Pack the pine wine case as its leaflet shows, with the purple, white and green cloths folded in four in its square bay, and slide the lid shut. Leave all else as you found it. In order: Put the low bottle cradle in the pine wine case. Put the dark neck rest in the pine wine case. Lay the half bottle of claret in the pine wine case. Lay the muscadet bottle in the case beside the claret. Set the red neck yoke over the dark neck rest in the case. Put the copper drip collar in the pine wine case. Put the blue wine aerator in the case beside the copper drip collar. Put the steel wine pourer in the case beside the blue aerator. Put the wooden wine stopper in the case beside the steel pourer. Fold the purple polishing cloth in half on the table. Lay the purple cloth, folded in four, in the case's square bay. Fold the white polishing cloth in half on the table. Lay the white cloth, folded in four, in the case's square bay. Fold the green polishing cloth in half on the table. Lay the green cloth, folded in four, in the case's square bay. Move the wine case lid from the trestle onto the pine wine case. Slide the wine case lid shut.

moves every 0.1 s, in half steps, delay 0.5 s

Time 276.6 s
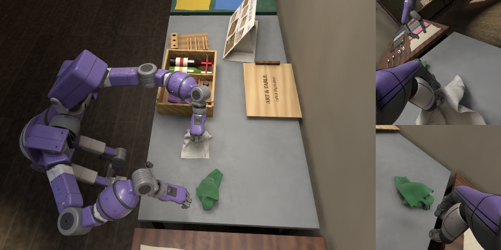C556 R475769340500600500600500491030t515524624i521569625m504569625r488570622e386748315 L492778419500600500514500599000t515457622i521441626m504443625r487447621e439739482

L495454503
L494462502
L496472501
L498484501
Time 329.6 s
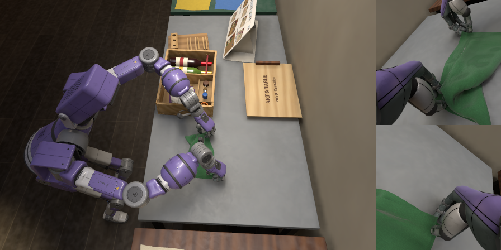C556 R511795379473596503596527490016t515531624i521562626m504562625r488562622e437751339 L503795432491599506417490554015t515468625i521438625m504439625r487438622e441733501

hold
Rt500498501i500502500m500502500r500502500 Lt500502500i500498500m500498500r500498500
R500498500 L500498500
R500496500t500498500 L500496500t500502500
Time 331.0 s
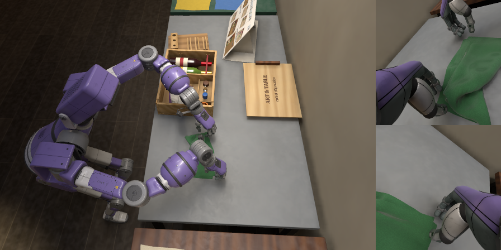C556 R511788379473596503596527490030t515524624i521569626m504569626r488570622e438747339 L503788432491599506417490554029t515475625i521431625m504431626r487430622e440730501

hold
hold
R497498495499498498500 L500500500500504500500
R492496491 L500500500500510500500t500501500i500499500
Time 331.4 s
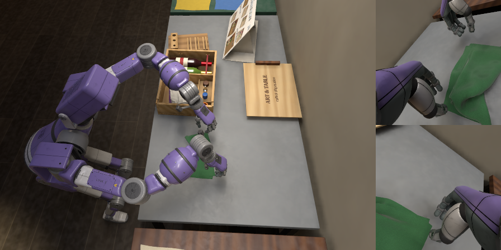C556 R511780379473596503596527490030t515524624i521569626m504569626r488570622e438743340 L503780432491599506417490554029t515475625i521431625m504431626r487430622e439727501

R487492484499496496500 L499502498500516500500
R484490479501496494500 L498502497497522499500m500499500r500499500
R478488474500494493500 L498500497497528499500
R476486471500492493500 L496500498497532499500
R475484469499492491500 L496502498497534499500e503510501
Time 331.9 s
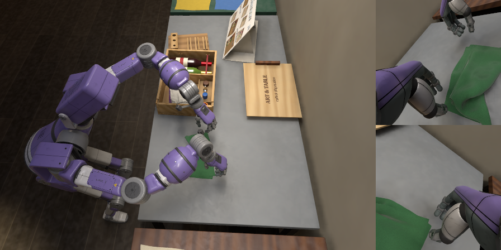C556 R510780378474596502596527491030t515524624i521569626m504569626r488570622e438743338 L503780432492599506419490557030t515475625i521431625m504431626r487430622e439727501

R475484469499492491500 L498502497497534499500t500501500
R473484467502492492500 L498500497497534499500
R473486467502492492500 L498502497497534499500i500499500r500499500
R475484469500494493500 L498502497497534499500
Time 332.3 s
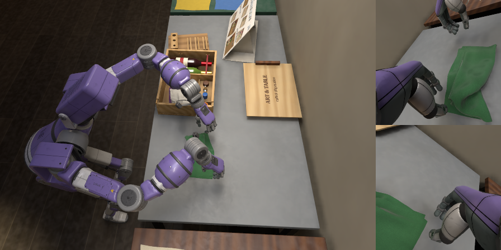C556 R506778374478598501597522495030t515524624i521569626m504569626r488570622e434744329 L502780432493600506429491570031t515476625i521430625m504430626r487430622e440730502

R475484469500494493500 L496502498498534501500
R478486474500494493500 L496500498497534499500
R482488476500494493500 L498500497497534499500m500499500
R486492483499496496500 L499502498499534498500
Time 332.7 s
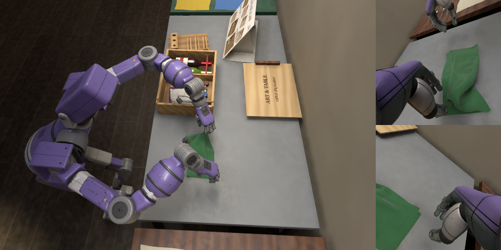C556 R501774366485599501599515500030t515524624i521569626m504569626r488570622e427745319 L502780431495600505449493586032t515477624i521430625m504430626r487430622e441733501

R491496489499498498500 L498502497499534498500t500501500e509504482
R495498496500498500500e492494491 L498500497497534499500
R499498498 L497500499498534501500i500499500r500499500
L496500498498534501500
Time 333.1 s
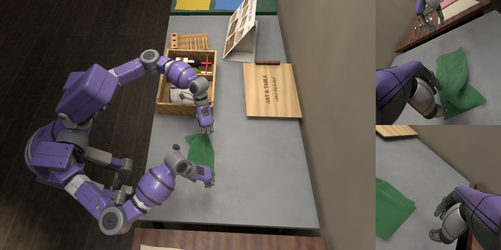C556 R496771360491600500599509505030t515524624i521569626m504569626r488570622e421745311 L501780430497600504474495596032t515477624i521429625m504430626r487429622e443736498

L498504497497534499500m500499500
L498502497497534499500
L498502497497534499500t501501500
L498500497499534498500
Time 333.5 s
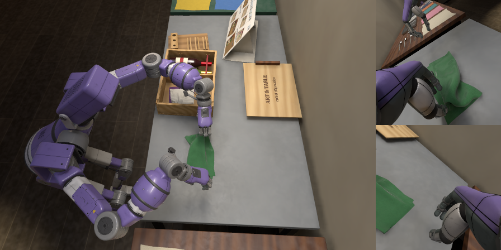C556 R494770358493600499600507507030t515524624i521569626m504569626r488570622e419744310 L501780430498600503502497600034t514477624i521429625m504429626r487428622e445737493

L496502498500534500500
L496506498498532501500
L498514497497532499500
L497528495500530500500
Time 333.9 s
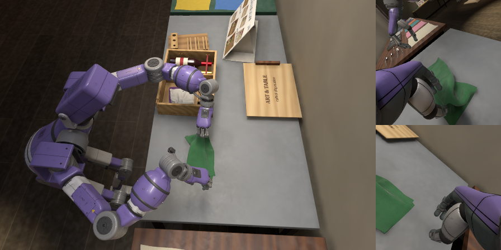C556 R494770358493600499599507507030t515524624i521569626m504569626r488570622e419744310 L500781429499600502525499597034t514477624i521428625m504428626r487428622e448739486

L497538495502524499500
L497536495500518500500
L496528498500512500500
L499514498500506500500
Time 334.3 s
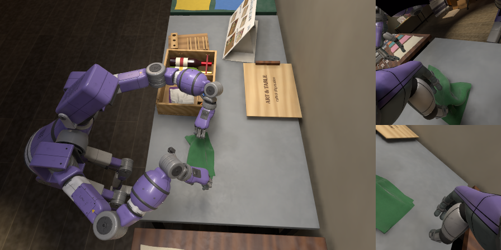C556 R494770358493600499599507507030t515524624i521569626m504569626r488570622e419744310 L499783428500600500551500586035t515478624i521428625m504428626r487428622e450740478

hold
hold
hold
L499504498
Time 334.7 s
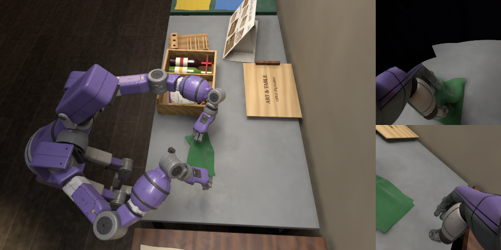C556 R494770358493600499599507507030t515524624i521569626m504569626r488570622e419744310 L499790427500600500563500577035t515478624i521428625m504428626r487428622e451744472

L499506498
L499510498
L499514498
L499518496
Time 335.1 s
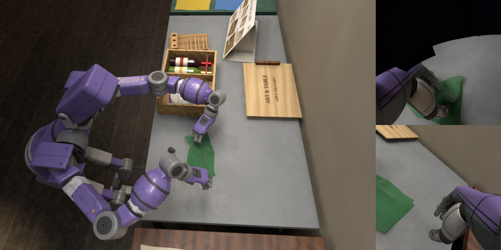C556 R494770358493600499599507507030t515524624i521569626m504569626r488570622e419744310 L499790427500600500564500577035t515478624i521428625m504428626r487428622e451744472

L499518496
L498518497
L498516497e501500502
L499512498
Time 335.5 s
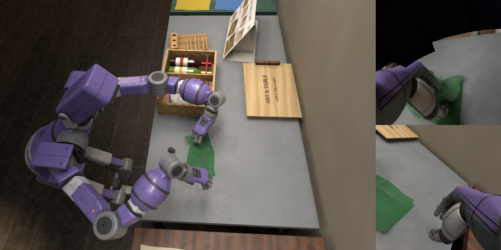C556 R494770358493600499599507507030t515524624i521569626m504569626r488570622e419744310 L498793427500600500564500577035t515478624i521428625m504428626r487428622e451745472

L500506500
L500504500
hold
Li500499500
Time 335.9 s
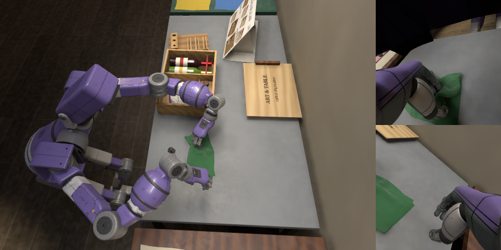C556 R494770358493600499599507507030t515524624i521569626m504569626r488570622e419744310 L498797426500600500564500577035t515478624i521428625m504428626r487428622e451746472

Lt499500500
L500502500
L500496500
L500492500
L500488500
L500486500t500497500i500502500m500503500r500503500
L497490495t500495500i500505500m500506500r500505500
L492498491t500495500r500505500
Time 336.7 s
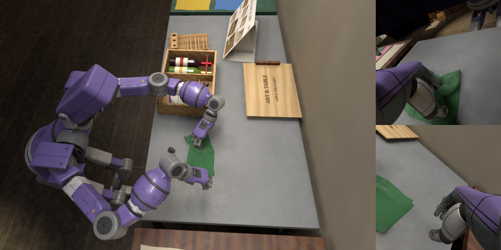C556 R494770358493600499599507507030t515524624i521569626m504569626r488570622e419744310 L498797426500600500564500577035t515478624i521428625m504428626r487428622e451746472

L494500494t500496500i500505500
L499502498t501493498i500503499m501502499r500506500
L500506500t502485496i499508498m501505498r500506500
L500512500t500501500i500501500m501500500r501500500
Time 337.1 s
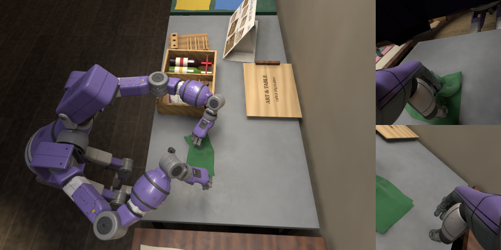C556 R494770358493600499599507507030t515524624i521569626m504569626r488570622e419744310 L498794425500600500564500577031t515476624i521430625m504431626r487430622e451745472

L500514500t499504502i500499501m500499501r500497500
L500512500t499508502
hold
hold
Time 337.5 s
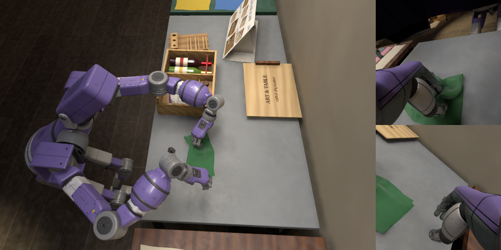C556 R494770358493600499599507507030t515524624i521569626m504569626r488570622e419744310 L497795425500600500564500577021t515470624i521435625m504434625r487435622e451746473

Lt500502500i500499500
Lt500505500i500496500m500497499r500498500
L501502502t500506501m500497500
L505502504t500506501i500495500r500497500
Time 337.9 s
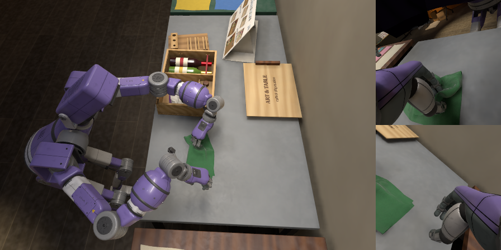C556 R494770358493600499599507507030t515524624i521569626m504569626r488570622e419744310 L497797425500600500564500577021t515471624i521435625m504434626r487434622e451747473

L505502504t500507500i500494500m500497500r500496500
L502500503t500503500i500494500m500497500
L503500505t500503500i500493501m500494500r500496500
L505500504i500494500r500497500
L504500502t500503500i500493500m500495500r500495500
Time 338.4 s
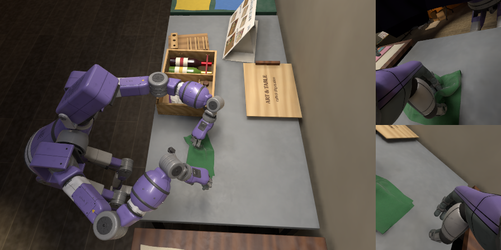C556 R494770358493600499599507507030t515524624i521569626m504569626r488570622e419744310 L497797425500600500564500577031t515477625i521431625m504432625r487431622e451747472

L502502503t500502500r500497500
L503502505t500504500i500493500m500496500r500495500
L503500505i500496500r500497500
L505500504t500505500i500494500m500495500r500495500
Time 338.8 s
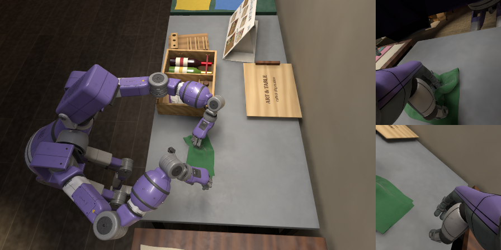C556 R494770358493600499599507507030t515524624i521569626m504569626r488570622e419744310 L498797426500600500564500577040t515480625i521425625m504426625r487427622e451747472

L505502504i500496500r500497500
L503500505t501505500i500494500m500494500r500495500
L503500505i500496500m499495500
Lm499495500
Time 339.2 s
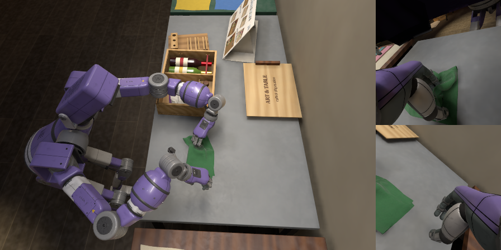C556 R494770358493600499599507507030t515524624i521569626m504569626r488570622e419744310 L499797427500600500564500577049t515483625i521418625m504422625r487422622e451747471

Li500503500m500499500
Lt500501500i500504500m500501500
Lt500495500i500503500r500503500
Lt500489499i500504500m500503500
